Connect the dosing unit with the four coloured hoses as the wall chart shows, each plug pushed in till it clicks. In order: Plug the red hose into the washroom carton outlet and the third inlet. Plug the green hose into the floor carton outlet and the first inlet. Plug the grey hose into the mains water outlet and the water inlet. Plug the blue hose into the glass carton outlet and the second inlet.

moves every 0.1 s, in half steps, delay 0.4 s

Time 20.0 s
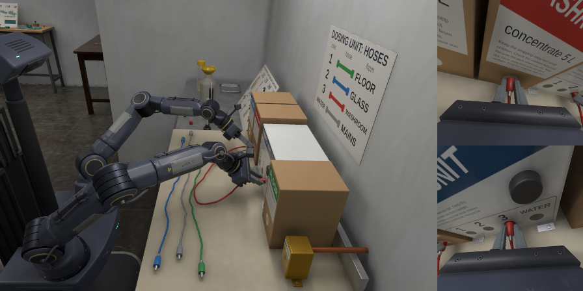C531 R544662465575561527502539408016e439623401 L541661525577560478504461408016e422634561

R508498498 L506498500
R500498498 L500498500
R496498496 L496498498
R496498496
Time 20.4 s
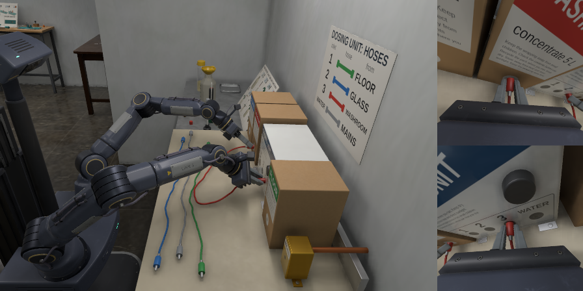C531 R544662465574560529502541409016e439623401 L541661525577559477504458409016e422634561

hold
hold
R496498496500502498521 L496498500500498500521
hold
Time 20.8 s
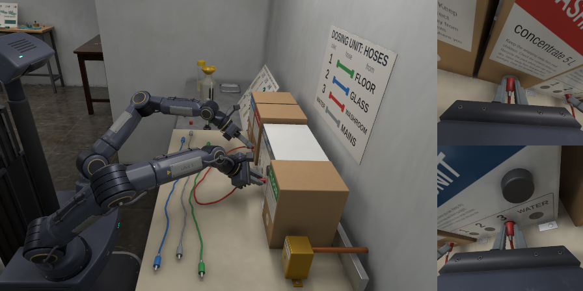C531 R544662465576559529502542409016e438621400 L541662525579557477504458410016e420633562

hold
L496496498
L498496498
hold
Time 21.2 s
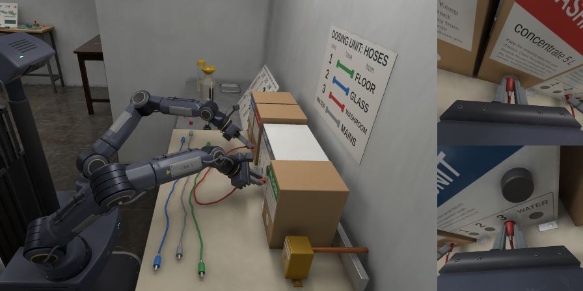C531 R544662465576558529502542409016e437621400 L541662525579557478505457410016e419632562

hold
hold
hold
hold
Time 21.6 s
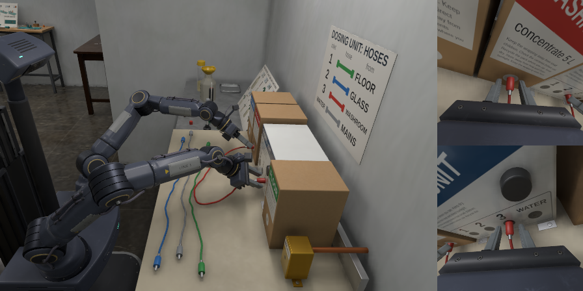C531 R544662465577558528502542409037e436620400 L540662525579557478505458410037e419632562

L498496498
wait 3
R480480491 L482482499
R459462480 L466468500
R440452457498506502500 L452458502502492502500e460466494
R435460437496512504500 L452466506506482506500e459454480
R439470427494524506500 L454474508508474508500e463446468
R447478426492532506500 L458480510508470508500e468448461
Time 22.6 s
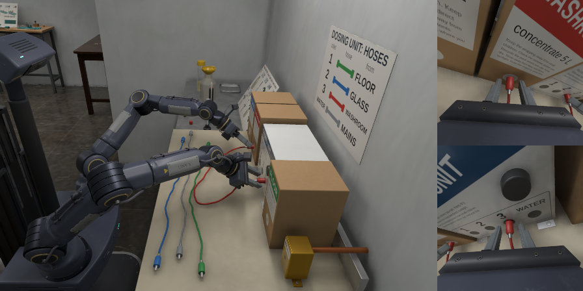C531 R540658463577558528502542409037e433617398 L537658525579557478505458410037e416630562

R455488432490536508500 L460486512508468508500e476458461
R459490432490538508500 L462488512510468510500
R463492436490538508500 L462490512510468510500
R463494436488538509500 L462490512508468508500
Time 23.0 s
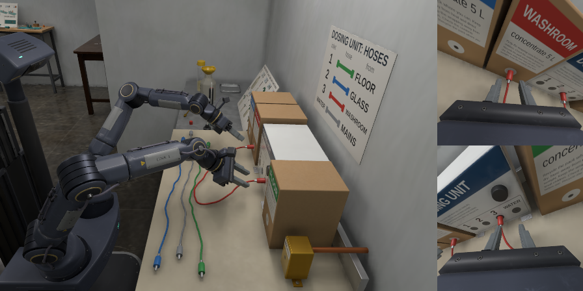C531 R528652450578561515487539409037e420609393 L528653527579561493522462410037e408620556

R463496436488538511500 L462492512508466508500
R465496437490536508500 L462494512508468508500
R467498437490536508500 L462496512510468510500
R465500439490538508500e504500506 L463496514510468510500
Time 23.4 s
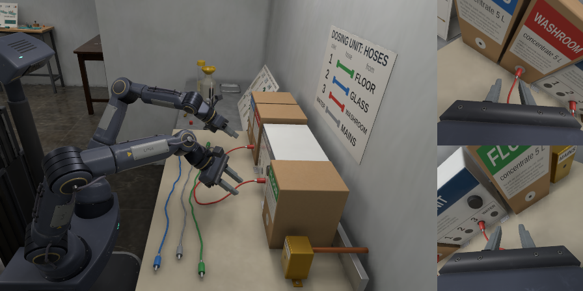C531 R520650436574566490461531413037e414606395 L521651529574565515544470415037e404613549

R465500437490540508500 L463496514508468508500
R465502437490538508500 L463498514508468508500
R465502437488536511500 L460500512508468508500
R465502437488536511500 L460502512510468510500
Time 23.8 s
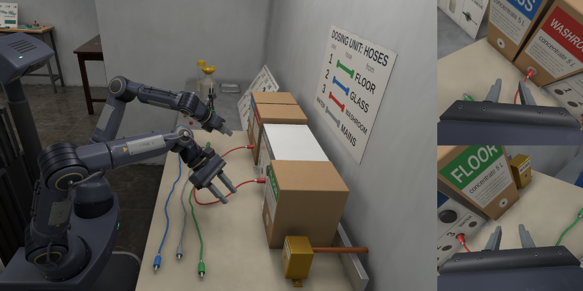C531 R513650423564569467438522425037e413605396 L513650532564568536564479426037e405611545

R463504436490538508500 L458504512510468510500
R463506432490538508500 L457506514510468510500
R463508430490538508500 L457508514508468508500
R465512427490538508500 L459514514508468508500
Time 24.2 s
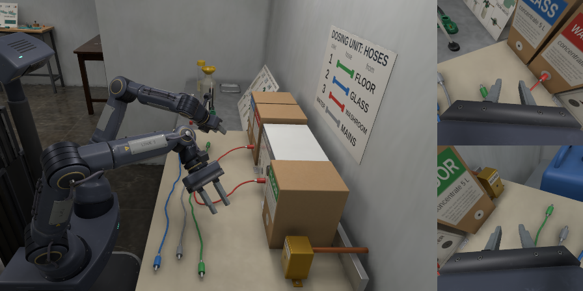C531 R506651411549569447419512442037e414605397 L506650535550568553580486441037e407610541

R465518423490536508500 L461522514508468508500e528512493
R470526421490530506500 L467528513508472508500
R483534437494518504500 L482536511504482506500
R498534460 L498534506
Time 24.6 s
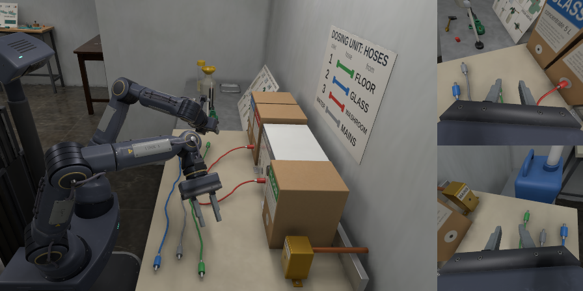C531 R499653397528568432406504465037e415606398 L497652538533567567592495460037e411611538

R501522480 L502524502
L500508500500500500500
R498500500
L500498500
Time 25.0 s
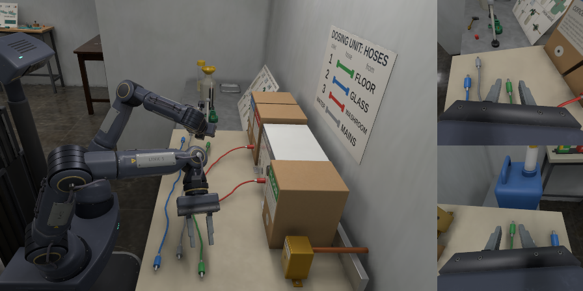C531 R496659384516565426402500479037e416607396 L494659540521565573596500473037e415613538

hold
hold
hold
hold
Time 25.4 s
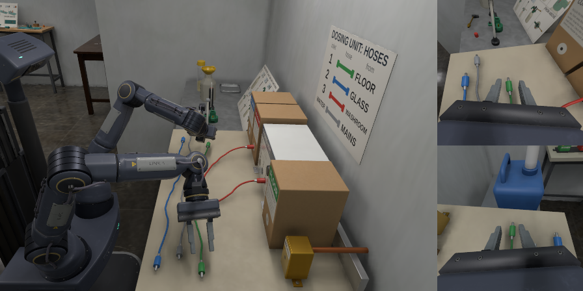C531 R496660383516565426402500479037e416607395 L494660540521565573596500473037e416613538

L498500500
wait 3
R498512494500498500500 L500512506
R497528488500496500500 L500528510
R497542484500496500500 L503542514
R497546484500496498500 L503542512
R497540488500496498500 L500538510
R498526494 L498526504
